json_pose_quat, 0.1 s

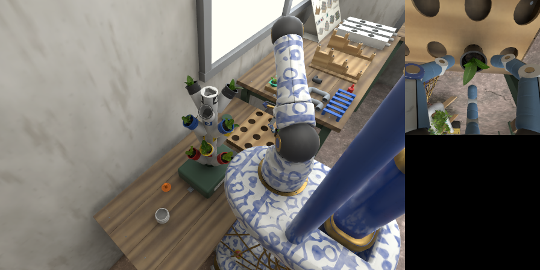R 219 -378 95, -14 -1 -99, -43 -90 7, 63, tips 0 -39 146, 34 20 146, -34 20 146. Base. Camera -10 454 980, 44 -47 -77, -76 -65 -3
{"arm": {"position": [0.219, -0.378, 0.095], "rotation": [0.020, 0.972, -0.223, -0.069], "gripper": 0.063, "thumb": [0.000, -0.039, 0.146], "index": [0.034, 0.020, 0.146], "middle": [-0.034, 0.020, 0.146]}, "base": [0.000, 0.000, 0.000]}

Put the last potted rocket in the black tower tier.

{"arm": {"position": [0.218, -0.379, 0.071], "rotation": [0.021, 0.972, -0.223, -0.068], "gripper": 0.059, "thumb": [0.000, -0.039, 0.147], "index": [0.034, 0.019, 0.146], "middle": [-0.033, 0.020, 0.146]}}
